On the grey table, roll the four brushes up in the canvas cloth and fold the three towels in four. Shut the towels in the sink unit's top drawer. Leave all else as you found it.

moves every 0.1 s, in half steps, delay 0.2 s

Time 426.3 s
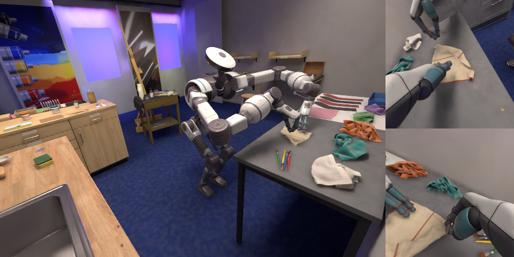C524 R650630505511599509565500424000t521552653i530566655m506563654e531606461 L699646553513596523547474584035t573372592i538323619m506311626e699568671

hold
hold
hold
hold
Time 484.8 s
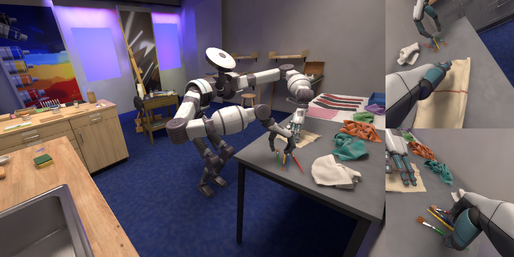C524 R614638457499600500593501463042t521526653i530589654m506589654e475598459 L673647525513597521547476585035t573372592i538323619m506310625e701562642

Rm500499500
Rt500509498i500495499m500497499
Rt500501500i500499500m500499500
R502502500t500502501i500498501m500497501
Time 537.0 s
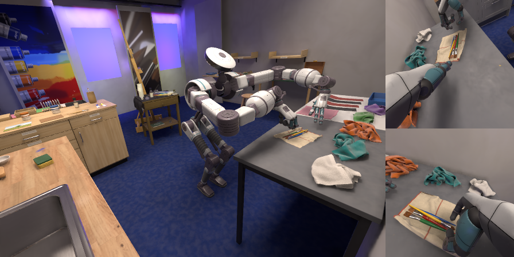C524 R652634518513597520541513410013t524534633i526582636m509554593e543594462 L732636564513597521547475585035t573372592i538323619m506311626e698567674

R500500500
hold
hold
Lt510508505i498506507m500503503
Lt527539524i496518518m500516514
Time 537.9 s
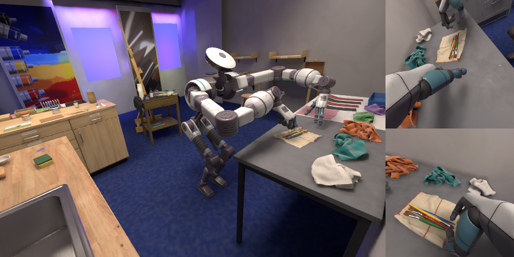C524 R652634518514597521541514410013t524534633i526582636m509554593e541594462 L733636564513597521547475585063t597427628i533349643m506337645e698567674

Lt460533498m500513502
Lt486513497i500504502
Lt492506498
Rt501497504i499504505m500500504
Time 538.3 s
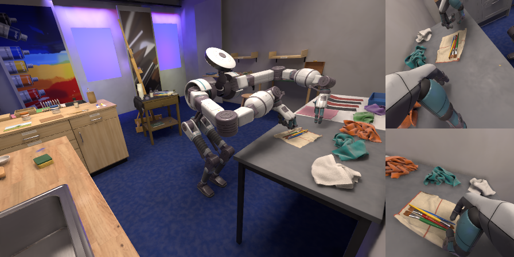C524 R652634518514597521541514410013t524534633i526582636m509554593e541594462 L733636564513597521547475585119t525512653i530369653m506369655e698567674

Rt501486515i499518516m499502522 Lt498500500
Rt501471519i501535518m497525547
Rt498462513i503539509m497565553
Rt498470504i505523502m499563534
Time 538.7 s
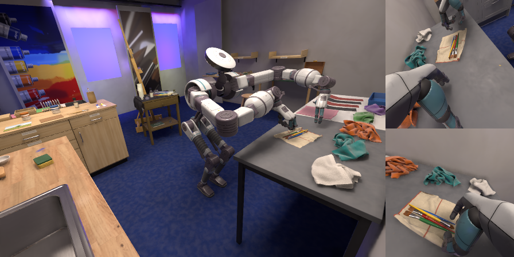C524 R652634518514597521541514410042t525519648i524604653m507558620e541594462 L733636564513597521547475585119t522514652i530370654m506370655e698567674

Rt497483499m500541510
Rt498493499i502503500m500521501
Rt499496499m500511500
hold
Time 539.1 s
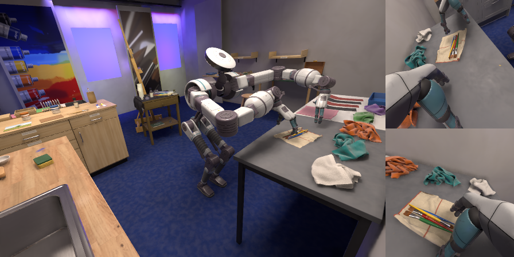C524 R652634518514597521541514410117t522488652i529628654m506624655e541594462 L733636564513597521547475585119t522514652i530370654m506370655e698567674

Rt500506501i500498500m500497499 Lt500497501i500502501m500502500
Rt500510502i500494501m500492500 L496498498498498500500t500494502i500506501m500506500
R498502502498498500500t500512501i500493500m500490500 L492498495498494502500t500491501i500508501m500509500
R496502504t500512500i501495498m500489500 L487496491498490502500t500490501i500509500m500510500
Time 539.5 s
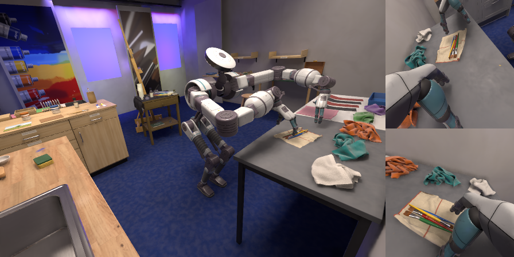C524 R652634518514597521541514410115t522490653i529624655m506627654e541594462 L732636564513597521547475585119t522513652i530372654m506371655e698567674

R496502504496498502500t500510500m500489500 L481494489496488504500t500490500i500509500m499510500
R496504504496498502500t500510500i500495499m500489500 L475494484496486504500t500490500i500510500m499511500
R496504506494496500500t500510500i500493500m500490500 L473494484496484504500t500490500i500510500m500511500
R496504506496496500500t500511500i500490500m500490500 L469494482494482504500t500490500i500510500m500511500
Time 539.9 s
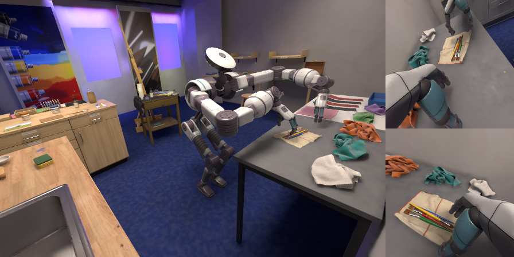C524 R651634518513597519542512410089t522505653i530616654m506613654e541594462 L729635562509598520541478589095t522499654i530385655m506384654e697567676

R496504506496496500500t500510500i500490500m500490500 L469494484494482504500t500490500i500510500m500510500
R496504506496496502500t500509500i500490500m500489500 L469496484494482506500t500491500i500511500m500510500
R496506506494496502500t500508500i500490500m500489500 L467498484494482506500t500491500i500511500m500511500
R496504506494496500500t500508500i500489500m500489500 L467500484496484506500t500491500i500511500m500511500
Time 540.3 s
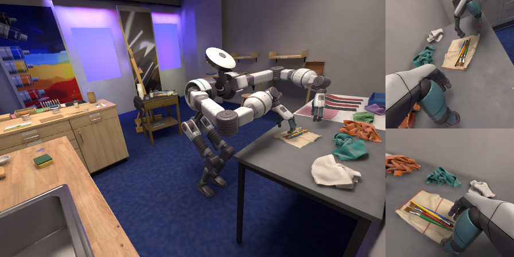C524 R650635519513598516545509411063t522518653i530604654m506600654e542593462 L723634558505598517530482594068t522487654i530398655m506398655e697568678

R496504506494496500500t500509500i500489500m500489500 L465498483496484504500t500491500i500511500m500511500e495494512
R494504506496496500500t500509500i500489500m500490500 L465498483494482504500t500491500i500511500m500511500
R494504506496496500500t500509500i500489500m500495500 L463498483494482504500t500490500i500506500m500510500
R496504506496496502500t500503500i500496500m500497500 L463500483494482506500t500489500i500506500m500505500
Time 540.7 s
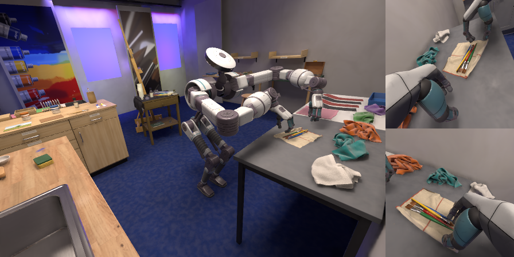C524 R649636520512599512547505412035t522530654i530588654m506583655e542593462 L715634554499599513517487598040t522474654i529415655m506414655e696568681

R496504506496496502500t500504500i500496500 L463500483494482506500t500499499i500503499
R496506506494496500500t500503499m500498500 L463500483494482504500t500495498i500507498m500503499
R496504506494496500500t500501500i501500500m500499500 L461500483494484504500t499498500i500501500m500502500
R496504506496496500500i500499500 L457500481494484504500t500498500m500501500e498494504
